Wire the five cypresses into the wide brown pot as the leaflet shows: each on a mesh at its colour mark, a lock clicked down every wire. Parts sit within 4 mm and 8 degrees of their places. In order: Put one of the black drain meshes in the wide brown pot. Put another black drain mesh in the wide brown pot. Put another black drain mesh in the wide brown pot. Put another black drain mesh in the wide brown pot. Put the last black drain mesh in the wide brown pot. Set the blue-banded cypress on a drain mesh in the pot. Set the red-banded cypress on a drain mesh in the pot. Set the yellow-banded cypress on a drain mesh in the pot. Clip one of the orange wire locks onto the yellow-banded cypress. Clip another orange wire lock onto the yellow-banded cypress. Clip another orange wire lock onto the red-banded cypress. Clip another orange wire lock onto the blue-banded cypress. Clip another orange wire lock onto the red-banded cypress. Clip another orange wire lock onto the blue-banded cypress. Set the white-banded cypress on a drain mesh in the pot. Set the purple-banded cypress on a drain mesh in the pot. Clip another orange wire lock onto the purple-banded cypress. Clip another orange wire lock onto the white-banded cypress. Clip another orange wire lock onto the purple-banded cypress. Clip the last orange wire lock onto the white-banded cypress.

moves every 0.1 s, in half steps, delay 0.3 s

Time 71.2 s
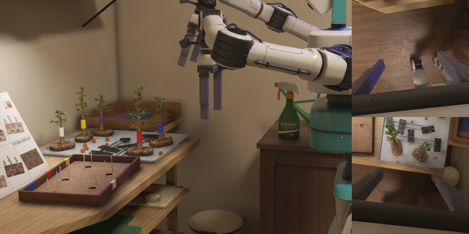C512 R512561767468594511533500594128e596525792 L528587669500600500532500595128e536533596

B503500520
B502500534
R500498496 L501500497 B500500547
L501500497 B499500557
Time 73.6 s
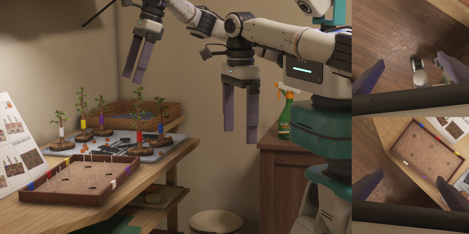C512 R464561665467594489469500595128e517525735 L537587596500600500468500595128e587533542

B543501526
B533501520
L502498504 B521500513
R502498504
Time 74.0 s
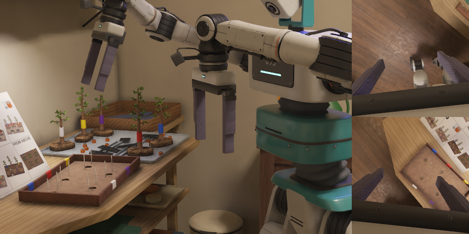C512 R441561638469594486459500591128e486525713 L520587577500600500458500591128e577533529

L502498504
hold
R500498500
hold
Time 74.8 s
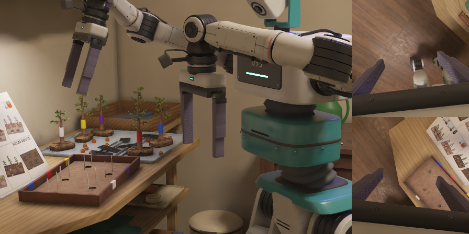C512 R433561628469594485456500590128e475525705 L515587570500600500454500589128e573533524

R507532587502506495460
R508534595503508494460
R508536599503510492500
R509538601503514489460e520524578
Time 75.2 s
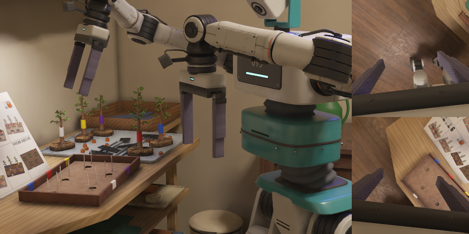C512 R434563635470594485456500590128e475527712 L515587570500600500454500589128e573533524

R509538601505514488460e525516570
R508536599505514488500
R508536599503514489500
R508536602503514489500
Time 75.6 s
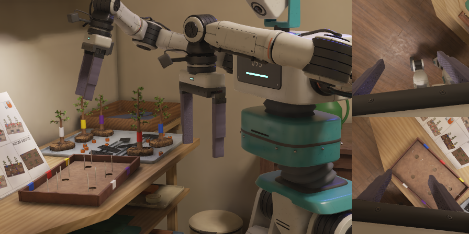C512 R436571656474596489464501593088e478533730 L515587570500600500454500589128e573533524

R509536601503514489500
R508536599503512489500
R508536599503512489500
R509536601503514489500
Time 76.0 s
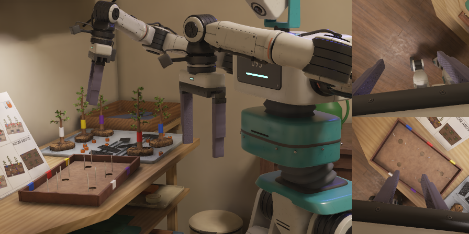C512 R438579679481598494474501597052e485538745 L515587570500600500454500589128e573533524

R510536598502514490500
R510536598502514490500
R508534599502514490500
R508536599502514490500
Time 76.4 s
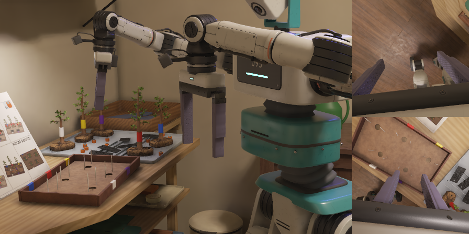C512 R440588701488599497484501599052e495544757 L515587570500600500454500589128e573533524

R508536599502514490500
R510536598501514488500
R509534596501514488500
R508536597502514490500
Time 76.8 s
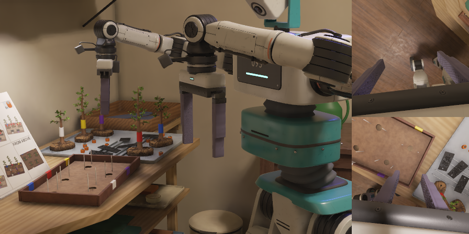C512 R442596723496600498495502600052e505548765 L515587570500600500454500589128e573533524

R508536597500512491500
R509536596500512491500
R509536596500514491500
R509538596500514491500
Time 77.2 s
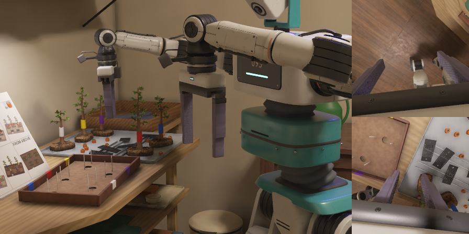C512 R444604745504600498506502600052e511550769 L515587570500600500454500589128e573533524

R508542595500512491500
R506546589501510493500
R505556576500506496500
R503562559501504497500
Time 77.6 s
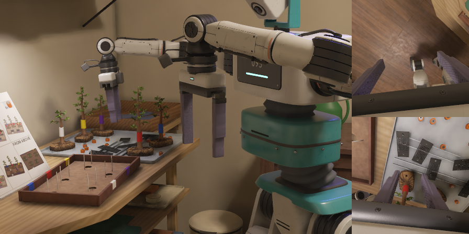C512 R446612767512599496516502599052e513550770 L515587570500600500454500589128e573533524

R501552533
R498538510
R498520501
hold
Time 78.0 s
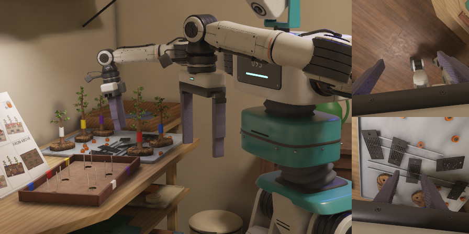C512 R447624784516598494522503598052e508551768 L515587570500600500454500589128e573533524

hold
R500500500
R500502500
R500508500
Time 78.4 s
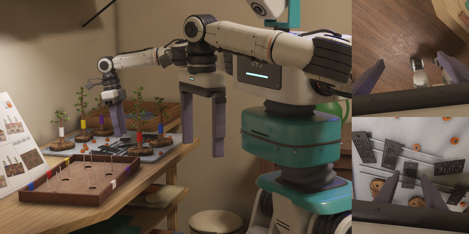C512 R447629786516599495522502598052e507552767 L515587570500600500454500589128e573533524

R501516497
R501528497
R502538499
R500540500
R500534500
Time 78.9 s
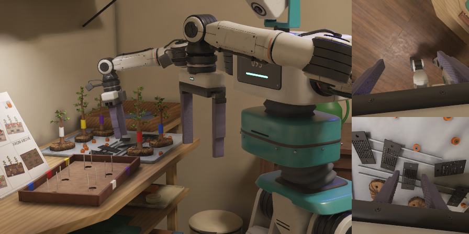C512 R447631786516599495522502598052e507552767 L515587570500600500454500589128e573533524

R500522500
R500510500
R500504500
hold
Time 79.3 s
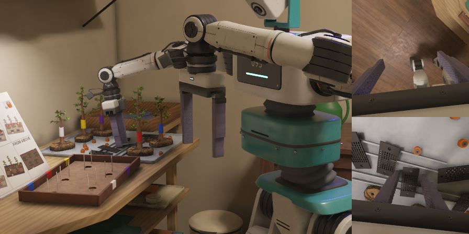C512 R448639785516599495522502598052e506553766 L515587570500600500454500589128e573533524

hold
R500502500500498500482
hold
hold
hold
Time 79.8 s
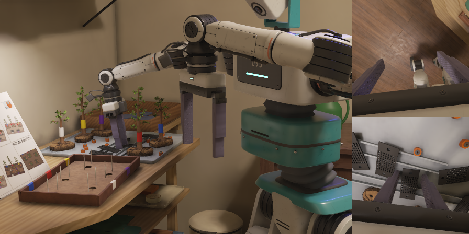C512 R448641785516599495522501598052e505554766 L515587570500600500454500589128e573533524

hold
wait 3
R499478494
R495454487498502501500
R489442461500508500500
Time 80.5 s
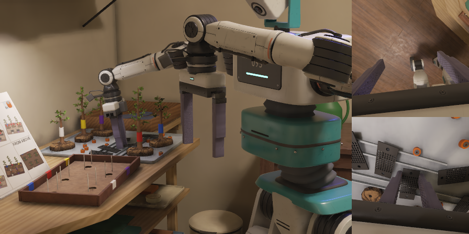C512 R448641786516599495521501598040e505554766 L515587570500600500454500589128e573533524

R482446430500516500500
R476462415501524502500
R475476412501532502500
R474484410499534503500
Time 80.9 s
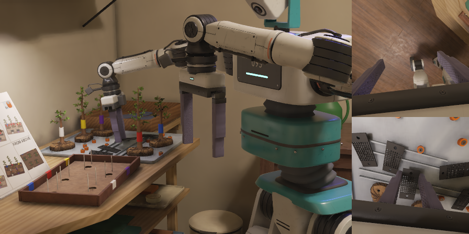C512 R446632781515599494524502597040e508552767 L515587570500600500454500589128e573533524

R474488410499534503500
R474490410502536504500
R474492410502536504500
R474492410502536504500
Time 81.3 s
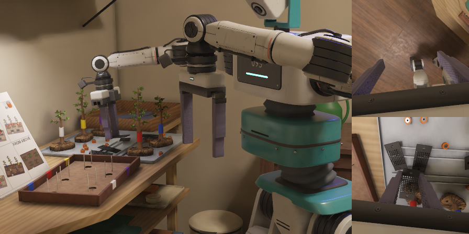C512 R441626762512599493544501590040e507551767 L515587570500600500454500589128e573533524

R475490412501534502500
R475490412501534502500
R475490412504536503500e466496473
R473492413504536503500e461494468
